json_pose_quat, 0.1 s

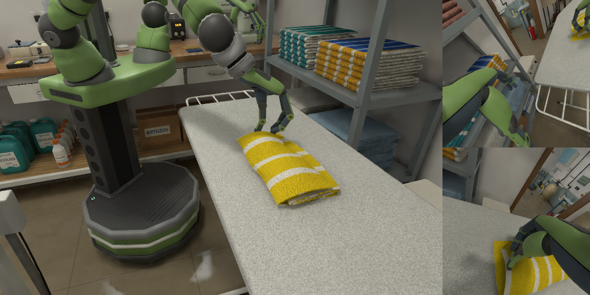R 783 -234 926, 3 1 -100, 95 30 3, 23, tips 15 22 147, 23 60 144, 6 60 144. L 515 198 1054, 0 0 -100, -100 0 0, 118, tips 15 27 141, 23 -110 144, 6 -110 144. Camera 996 -828 1236, -43 75 -51, 87 48 -3
{"right": {"position": [0.783, -0.234, 0.926], "rotation": [0.010, 0.593, 0.805, 0.013], "gripper": 0.023, "thumb": [0.015, 0.022, 0.147], "index": [0.023, 0.060, 0.144], "middle": [0.006, 0.060, 0.144]}, "left": {"position": [0.515, 0.198, 1.054], "rotation": [0.000, 0.707, -0.707, -0.001], "gripper": 0.118, "thumb": [0.015, 0.027, 0.141], "index": [0.023, -0.110, 0.144], "middle": [0.006, -0.110, 0.144]}}

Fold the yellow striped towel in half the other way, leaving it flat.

{"right": {"position": [0.785, -0.230, 0.911], "rotation": [0.010, 0.593, 0.805, 0.014], "gripper": 0.024, "thumb": [0.015, 0.021, 0.147], "index": [0.023, 0.059, 0.144]}}
